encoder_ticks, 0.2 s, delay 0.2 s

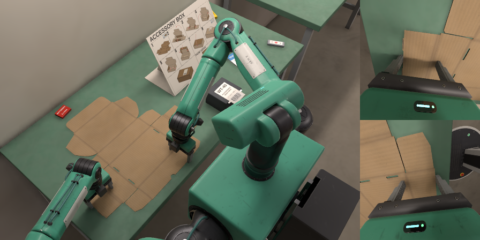R joints 98 30 -122 129 -105 64 11, 388 -106 863, 3 0 -100, -100 0 -3, 83. L joints 82 51 -101 115 79 -76 65, 502 225 863, 1 -3 -100, -1 -100 3, 89. Torso joints 638. Base. Camera -56 426 2017, 38 -46 -80, -77 -64 0
3166,2387,657,3519,858,2779,2174,83,2984,2628,903,3354,2941,1188,2789,89,638,0,0,2048

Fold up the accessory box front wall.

3155,2384,651,3503,864,2773,2159,80,3008,2545,871,3338,2909,1067,2869,84,636,0,0,2048
